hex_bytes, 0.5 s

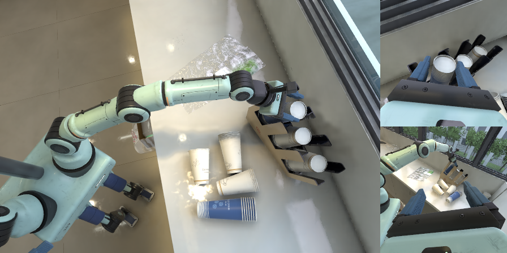R -387 612 -90, 71 16 69, 68 -43 -60, 94. L 249 726 326, 79 61 -4, -25 26 -93, 63. Camera 1009, -10 93 36, 99 10 0

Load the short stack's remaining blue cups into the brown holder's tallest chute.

8008008018008008000008097FF7FE8008008006F3
